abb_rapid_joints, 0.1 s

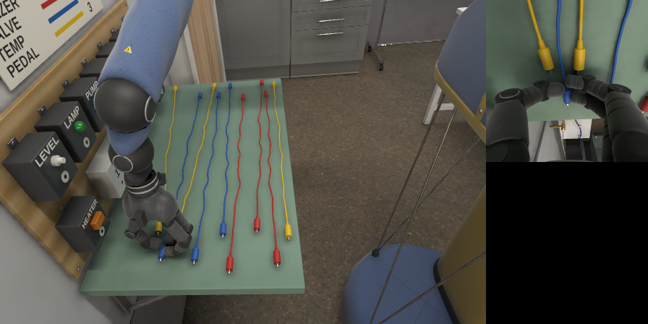R joints 98 2 -127 84 -48 11 1, 785 140 803, 1 11 -99, -99 12 0, 3, tips 0 -15 158, 15 5 159, -15 15 160. Torso joints 735. Base. Camera 534 523 1410, 10 -73 -67, -99 -4 -9
MoveAbsJ [97.9,2.5,-126.8,84.3,-47.9,11.2,0.8], vmax, fine, tool0;
g_MoveTo 3.1;
Set_thumb [0.0,-15.2,158.0];
Set_index [15.2,5.3,159.0];
Set_middle [-15.2,15.4,160.1];
Set_torso [735.2];
Set_base [0.0,0.0,0.0];

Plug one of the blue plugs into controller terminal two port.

MoveAbsJ [97.9,2.5,-126.8,84.3,-47.8,11.1,0.7], vmax, fine, tool0;
g_MoveTo 0.0;
Set_thumb [0.0,-4.3,151.8];
Set_index [15.2,-3.3,154.9];
Set_middle [-15.2,4.3,154.9];
Set_base [0.0,-0.1,0.0];
